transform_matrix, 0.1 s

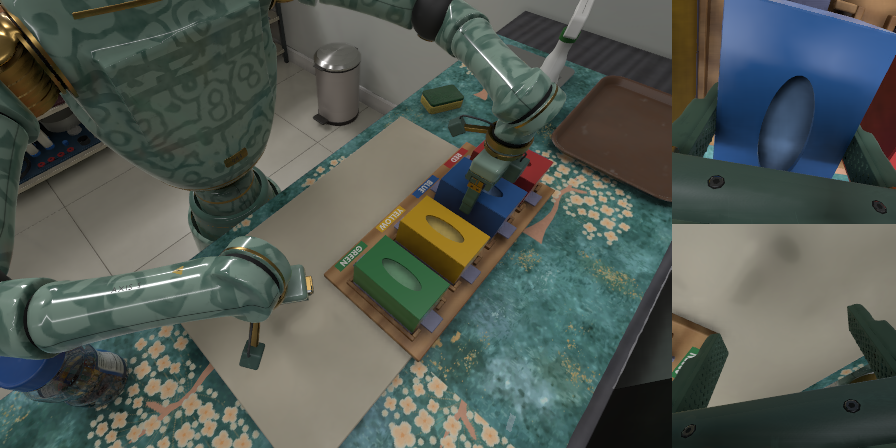R 474 -142 86, -25 17 -95, -59 -81 1, 95. L 602 271 91, 0 0 -100, -1 100 0, 82. Base. Camera 701 -209 609, -41 38 -83, 71 71 -2
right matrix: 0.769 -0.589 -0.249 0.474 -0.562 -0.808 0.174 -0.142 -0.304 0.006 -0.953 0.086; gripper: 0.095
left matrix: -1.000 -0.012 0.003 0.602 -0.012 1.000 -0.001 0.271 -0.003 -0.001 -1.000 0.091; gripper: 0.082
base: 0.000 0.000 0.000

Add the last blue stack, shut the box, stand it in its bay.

left matrix: -1.000 -0.012 0.004 0.602 -0.012 1.000 -0.001 0.272 -0.004 -0.001 -1.000 0.082; gripper: 0.072
